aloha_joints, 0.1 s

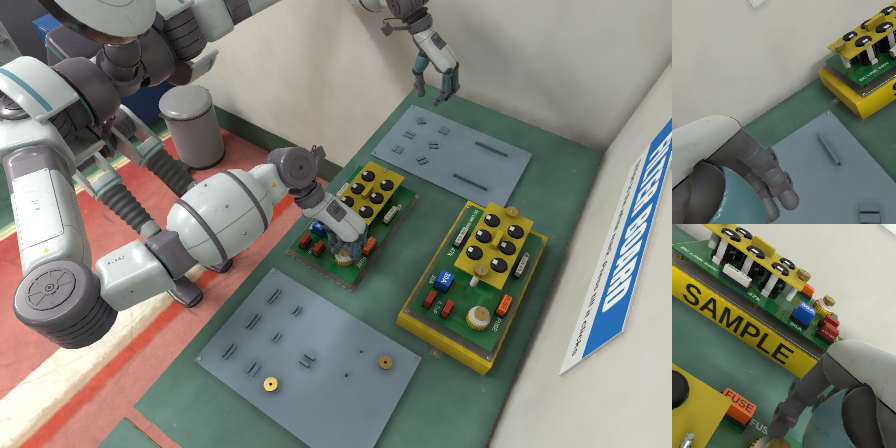R joints 127 34 -89 112 52 -84 81, 764 -2 870, 4 0 -100, 100 -1 4, 6, tips 12 40 154, 33 75 156, 9 56 87. L joints 148 81 -99 108 79 -67 30, 726 486 976, 1 -1 -100, -100 0 -1, 29, tips 22 -33 153, 34 -82 155, 9 -83 154. Torso joints 270. Base. Camera 1031 -477 1721, -31 50 -81, 84 54 2
[2.578, 1.411, -1.725, 1.886, 1.383, -1.168, 0.522, 0.24, 0.022, -0.033, 0.153, 0.034, -0.082, 0.155, 0.009, -0.083, 0.154, 2.209, 0.591, -1.548, 1.963, 0.907, -1.466, 1.407, 0.05, 0.012, 0.040, 0.154, 0.033, 0.075, 0.156, 0.009, 0.056, 0.087, 0.270, 0.000, 0.000, 0.000]

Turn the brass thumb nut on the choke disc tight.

[2.578, 1.411, -1.725, 1.886, 1.383, -1.168, 0.523, 0.25, 0.022, -0.033, 0.153, 0.034, -0.082, 0.155, 0.009, -0.082, 0.154, 2.209, 0.590, -1.548, 1.964, 0.907, -1.467, 1.409, 0.00, 0.025, 0.053, 0.149, 0.027, 0.062, 0.151, 0.009, 0.056, 0.087, 0.270, 0.000, 0.000, 0.000]
